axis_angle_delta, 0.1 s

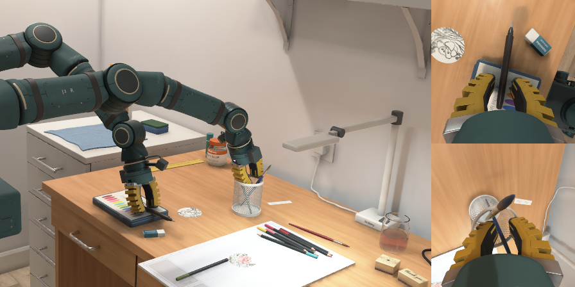R 826 -220 104, 42 -6 -91, 91 5 41, 22. L 557 -104 36, 6 -35 -93, -99 -16 0, 30. Camera -314 -1298 672, 65 70 -29, 75 -66 7

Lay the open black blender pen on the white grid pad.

right position: 0.1 0.0 0.0; gripper: 2.0
left position: 0.0 0.0 -0.3; rotation: -0.41 0.90 0.17 0.1; gripper: 2.0
